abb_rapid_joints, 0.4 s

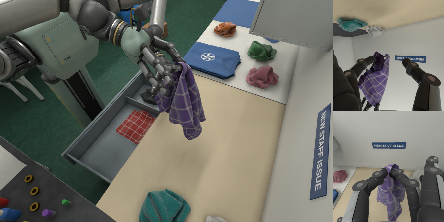R joints 135 30 -103 109 -63 -26 -110, 669 -59 1296, 92 15 -36, 17 -99 0, 0, tips 0 -10 146, 23 84 143, 0 6 148, -23 77 145. L joints 95 64 -120 135 7 -39 -12, 567 107 1011, 80 -49 -34, 55 82 12, 59, tips 0 39 145, 23 -103 129, 0 -37 147, -23 -103 129. Torso joints 692. Base. Camera 835 -377 1592, -32 49 -81, 86 50 -4
T_ROB_R: MoveAbsJ [134.7,29.6,-102.9,109.5,-63.3,-25.7,-109.7], vmax, fine, tool0;
T_ROB_R: g_MoveTo 0.0;
T_ROB_R: Set_thumb [0.0,-10.1,145.9];
T_ROB_R: Set_index [23.0,84.0,143.1];
T_ROB_R: Set_middle [0.0,6.3,148.2];
T_ROB_R: Set_ring [-23.0,77.1,145.1];
T_ROB_L: MoveAbsJ [95.0,63.9,-119.6,135.1,7.3,-38.9,-12.3], vmax, fine, tool0;
T_ROB_L: g_MoveTo 59.0;
T_ROB_L: Set_thumb [0.0,39.3,144.9];
T_ROB_L: Set_index [23.0,-103.0,128.7];
T_ROB_L: Set_middle [0.0,-37.3,147.0];
T_ROB_L: Set_ring [-23.0,-102.6,129.0];
Set_torso [692.1];
Set_base [0.0,0.0,0.0];

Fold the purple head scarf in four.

T_ROB_R: MoveAbsJ [134.8,29.6,-102.9,109.6,-63.4,-25.8,-109.6], vmax, fine, tool0;
T_ROB_R: Set_thumb [0.0,16.3,130.3];
T_ROB_R: Set_index [23.0,88.6,140.0];
T_ROB_R: Set_middle [0.0,-33.6,120.5];
T_ROB_R: Set_ring [-23.0,77.2,145.1];
T_ROB_L: MoveAbsJ [83.3,58.3,-118.9,134.3,32.8,-44.5,-25.3], vmax, fine, tool0;
T_ROB_L: g_MoveTo 59.9;
T_ROB_L: Set_thumb [0.0,39.6,145.0];
T_ROB_L: Set_index [23.0,-102.9,128.8];
T_ROB_L: Set_middle [0.0,-37.7,147.0];
T_ROB_L: Set_ring [-23.0,-102.2,129.3];
Set_base [0.1,0.0,0.0];
